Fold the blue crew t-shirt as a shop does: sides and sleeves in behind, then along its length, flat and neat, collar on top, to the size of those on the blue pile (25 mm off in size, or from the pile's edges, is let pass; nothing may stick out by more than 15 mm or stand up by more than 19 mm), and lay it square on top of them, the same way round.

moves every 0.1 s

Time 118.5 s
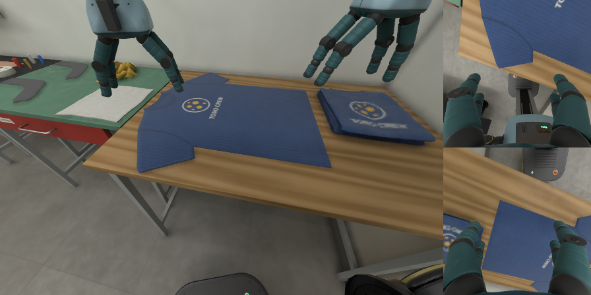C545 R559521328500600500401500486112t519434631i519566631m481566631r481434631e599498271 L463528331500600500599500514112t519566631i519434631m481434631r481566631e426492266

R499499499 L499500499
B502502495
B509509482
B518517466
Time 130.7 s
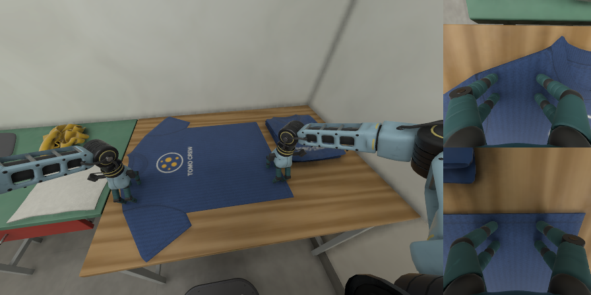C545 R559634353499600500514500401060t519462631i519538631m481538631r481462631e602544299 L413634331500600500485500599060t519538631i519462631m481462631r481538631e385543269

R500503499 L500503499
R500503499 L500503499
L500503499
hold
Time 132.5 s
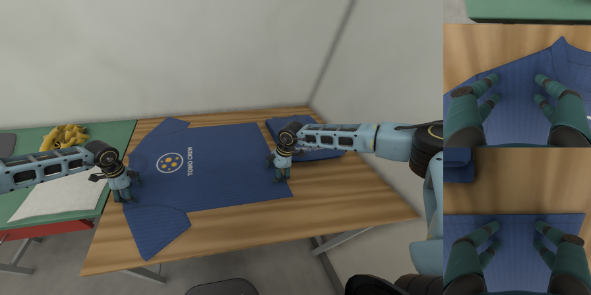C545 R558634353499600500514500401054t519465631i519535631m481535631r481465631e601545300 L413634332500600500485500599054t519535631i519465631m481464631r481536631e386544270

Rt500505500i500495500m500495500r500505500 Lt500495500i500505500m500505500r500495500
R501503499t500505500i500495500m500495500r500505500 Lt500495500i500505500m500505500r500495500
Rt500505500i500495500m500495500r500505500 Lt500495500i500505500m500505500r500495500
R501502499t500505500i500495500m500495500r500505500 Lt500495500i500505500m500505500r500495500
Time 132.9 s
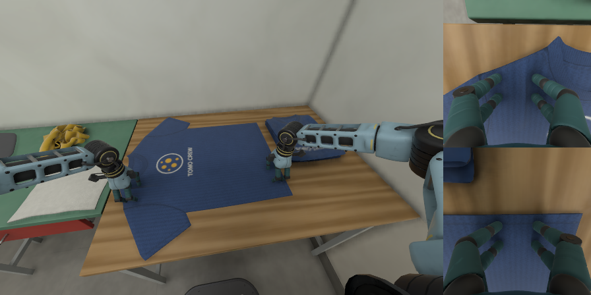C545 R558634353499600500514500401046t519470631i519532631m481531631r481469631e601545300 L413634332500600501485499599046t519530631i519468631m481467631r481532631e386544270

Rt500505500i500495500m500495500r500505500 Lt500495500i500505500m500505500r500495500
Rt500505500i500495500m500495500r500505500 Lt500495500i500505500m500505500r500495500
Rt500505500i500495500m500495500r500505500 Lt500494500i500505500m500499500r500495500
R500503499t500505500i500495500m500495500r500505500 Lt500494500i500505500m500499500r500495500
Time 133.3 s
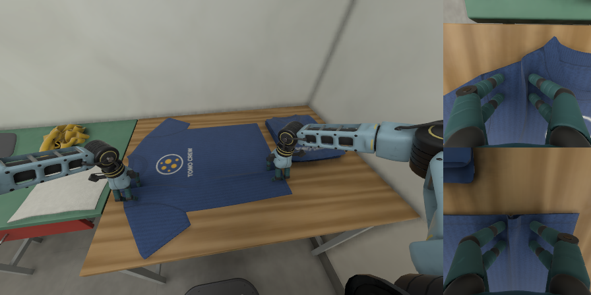C545 R558634353499600500514500401036t519475631i519527631m481527631r481474631e601545300 L413634332500600501485499599036t519525631i519473631m481470631r481528631e386544270

Rt500505500i500495500m500495500r500505500 Lt500494500i500505500r500495500
R500502499t500505500i500495500m500495500r500505500 Lt500494500i500505500r500495500
Rt500505500i500495500m500495500r500505500 Lt500494500i500506500r500495500
Rt500505500i500495500m500495500r500505500 Lt500494500r500495500
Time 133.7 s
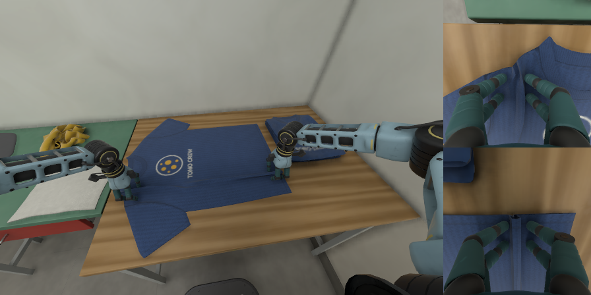C545 R558634353499600500514500401026t519480631i519522631m481522631r481479631e601545300 L413634332500600501485499599025t519518631i519477631m481470631r481522631e386544270

Rt500505500i500495500m500495500r500505500 Lt500494500i500506500r500495500
Rt500505500i500495500m500495500r500505500 Lt500494500i500506500r500495500
R501503499t500505500i500495500m500495500r500505500 Lt500494500i500506500r500495500
Rt500506500i500495500m500495500r500505500 L499502499t500494499i500506499r500495500
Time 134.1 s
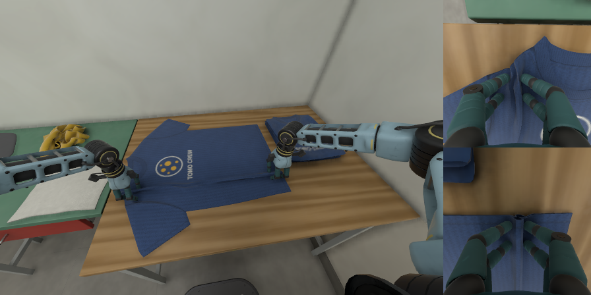C545 R558634353499600500514500401016t519486631i519518631m481518631r481484631e601545300 L413634332499600501485499599015t519512632i519481632m481470631r481517631e386544270

Rt500506500i500495500m500494500r500505500 Lt500494499i500506499r500495500
R501502499t500506500i500495500m500494500r500505500 Lt500494499i500506499r500495500
Rt500506500i500494500m500494500r500505500 Lt500495500i500506500r500495500
Rt500506500i500494500m500493500r500505500 L500503499t500495500i500506500r500495500
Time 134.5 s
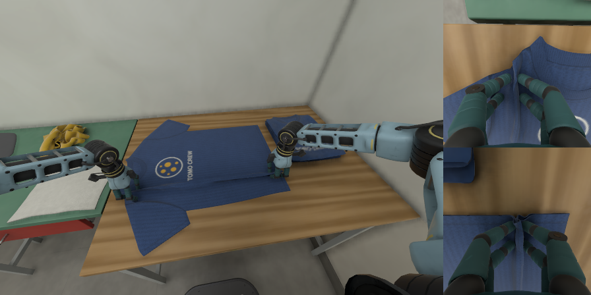C545 R558634353499600500514500401006t519492632i519514632m481513632r481489631e601545300 L413634332500600500485499599007t518507631i519484632m481470631r481511631e386544270

Rt500506500i500494500m500494500r500505500 Lt500495500r500495500
R500503499t500502499i500493499m500493499r500506500 L500503499t500494499i500501499r500495500
Ri500495499m500492499r500506500 L500502499t500499499r500495500
Ri500498499m500492499r500507499 Lr500495500
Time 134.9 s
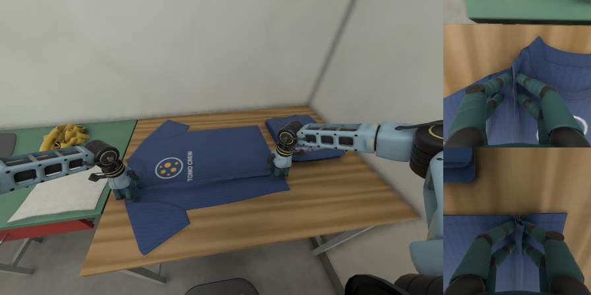C545 R558634353499600500514500401003t519493632i519512632m481511633r481491632e601545300 L413634332499600501485499599005t518505632i519483632m481470631r481506631e386544270

R501503499t500507497i500491496m500490495r500509495 Lr500495500
R501503499t500516492i500478488m500477487r500522487 L500503499m500501500
R501502499t500523487i500468480m500467478r500532478 Lt500491495i500514494m500514497r500488493
Rt500524485i500466477m500465475r500534476 Lt500483491i500527487m500527492r500478485
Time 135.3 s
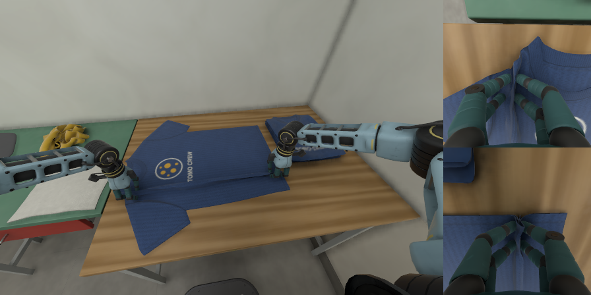C545 R558634353499600500514500401000t519494631i519510631m481509632r481493631e602545300 L413634332500600500485499599003t518504630i519485631m481476630r481499629e386544270

R500502499m500465476 Lt500478486i500534480m500534486r500472478
Rt500524486i500466478 L499501499r500477482
Lm500527488
R501503499 L499502499
hold
R501502499
L500503499
hold
R500503499
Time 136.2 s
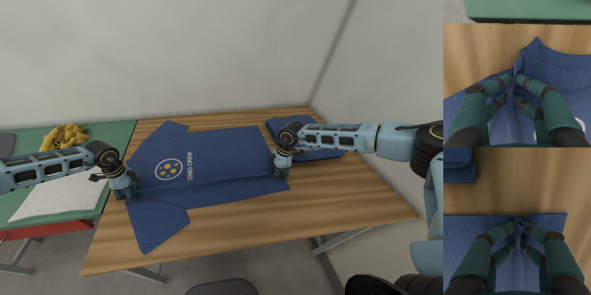C545 R558634353499600500514500401000t519494631i519510631m481509632r481493631e602545300 L413635332500600500485500599002t518504630i519485630m481479629r481497627e386544270

L499502499
hold
hold
R501502499
L500503499
hold
hold
R500503499
L499502499
hold
hold
R501502499
L500503499
hold
hold
R500503499 L499502499
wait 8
R501499500 L499499500
R500496501 L499495501
R500492503501501500500 L499491503501501500500
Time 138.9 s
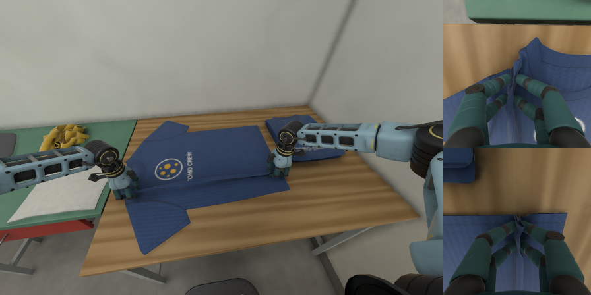C545 R558634353499600500514500401000t519494631i519510631m481509632r481493631e601544300 L413634332500600500485500599002t518504630i519485630m481479629r481497627e386544270

R500488504502501500500 L499486504502501500500t500479487
R500484505 L499483505
R500482505502500500500 L499482505502500500500
R499481506502500500500 L499481505502500500500
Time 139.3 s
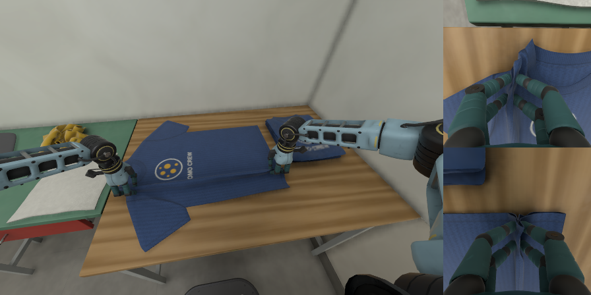C545 R558630355499600502513502401000t519494631i519510631m481509632r481493631e602543299 L413630333500600502486498599002t518504630i519485630m481479629r481497627e385542268

R499481507502500500500 L499481506503500500500
R499481507502500500500 L499480506
R500481506503500500500 L498481506502501500500
R500482505 L498481506502501500500
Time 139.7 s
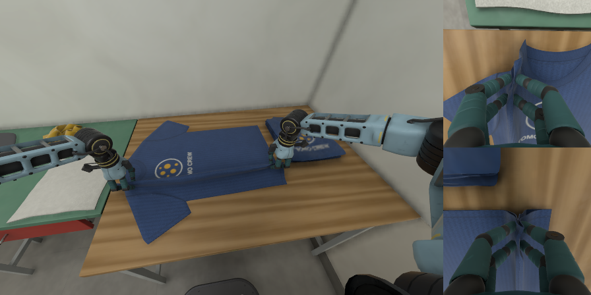C545 R558624357499600504513504401000t519494631i519510631m481509632r481493631e603541298 L413624335500600504486496599002t518504630i519485630m481479629r481497627e385540267

R500483505502500500500 L499483505
R500485505 L499485504502500500500
R500487504502500500500 L499487503
L499491502
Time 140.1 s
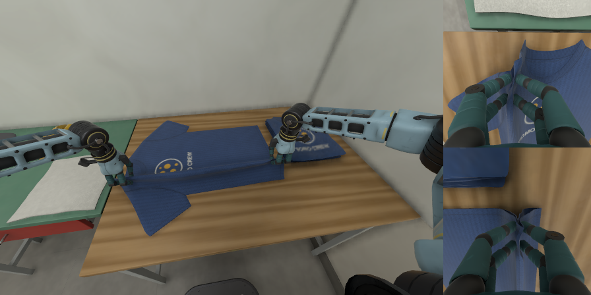C545 R558619359499600506513506401000t519494631i519510631m481509632r481493631e603540298 L412619337500600506486494599002t518504630i519485630m481479629r481497627e384539267

R500495501
L500498500
hold
hold
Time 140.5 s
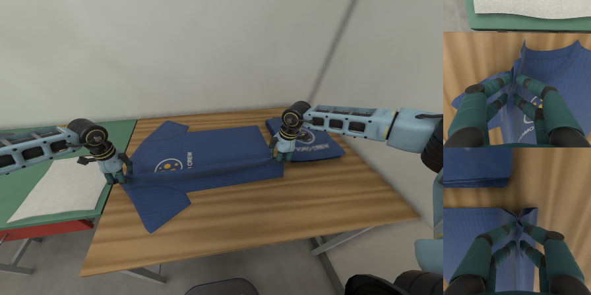C545 R558618360499600507514507401000t519494631i519510631m481509632r481493631e603539298 L412618338500600507486493599002t518504630i519485630m481479629r481497627e385539266

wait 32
R500496500 L500496501501500500500
R500493502 L500492502
R499489504501500500500 L499489504502500501500
R499487506502500500500 L499487505
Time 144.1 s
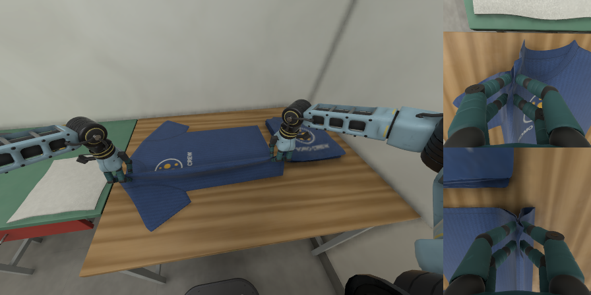C545 R558616360499600507514507401000t519494631i519510631m481509632r481493631e603539298 L412616339499600507486493599002t518504630i519485630m481479629r481497627e385538266

R499486506 L499486506502500501500
R499485507502500500500 L499485507502500500500
R499484507502500500500 L499484508502500500500
R499483508502500500500 L498482508502500500500
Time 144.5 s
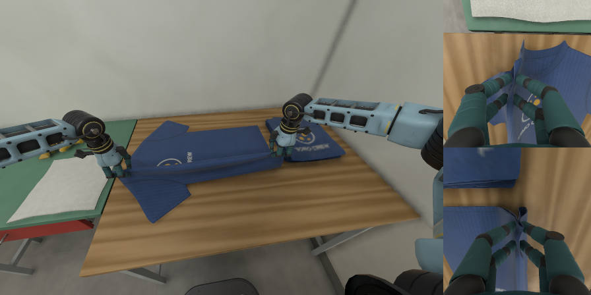C545 R557612363499600509514509401000t519494631i519510631m481509632r481493631e602538298 L412612341499600509486491599002t518504630i519485630m481479629r481497627e385537267

R499482509503500500500 L498481508503500500500e504491504
R499481509 L499481508503500501500e504491503
R499480509503500500500 L499480509503500501500
R499479509503500500500e494491503 L498480509503500501500
